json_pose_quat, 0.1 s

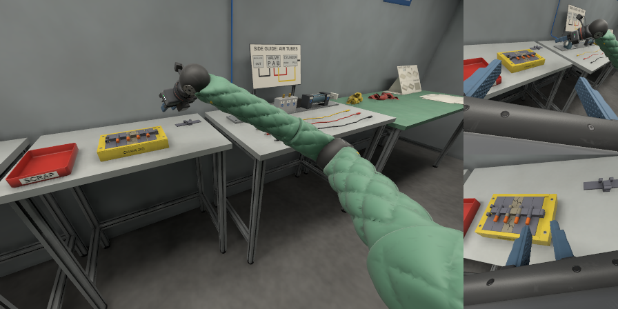R 875 -20 1035, 74 41 -54, 48 -88 -2, 28. L 512 381 1104, 81 -58 -7, -59 -81 -1, 110. Base. Camera 145 -26 1230, 82 -27 -50, -31 -95 0
{"right": {"position": [0.875, -0.020, 1.035], "rotation": [0.127, -0.852, -0.210, -0.463], "gripper": 0.028}, "left": {"position": [0.512, 0.381, 1.104], "rotation": [0.207, 0.696, -0.227, 0.649], "gripper": 0.110}, "base": [0.000, 0.000, 0.000]}

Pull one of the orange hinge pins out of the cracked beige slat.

{"right": {"position": [0.897, 0.027, 1.020], "rotation": [0.089, -0.883, -0.162, -0.432]}, "left": {"rotation": [0.206, 0.696, -0.228, 0.649]}}
